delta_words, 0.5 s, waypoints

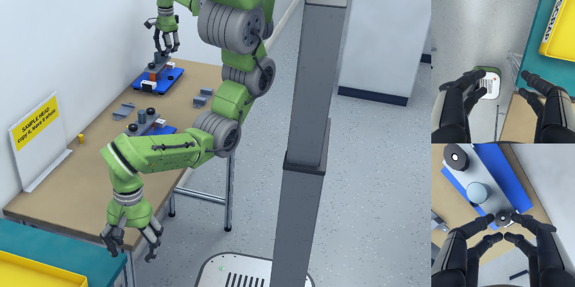R -172 853 1851, 0 100 0, -60 0 80, 27, tips 19 -22 146, 18 21 147, -18 9 142, -18 -8 142. L -166 849 807, 0 100 0, -99 0 17, 60, tips 18 38 147, 18 -38 147, -18 -38 147, -18 38 147. Base. Camera 1836, 1 57 82, 100 -2 0

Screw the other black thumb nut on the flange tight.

R left 18 away 7 ccw 66 open 3t500499500i500501500m500510504r500491504 L right 0 open 1i500500500m500500500r500500500 B500500500
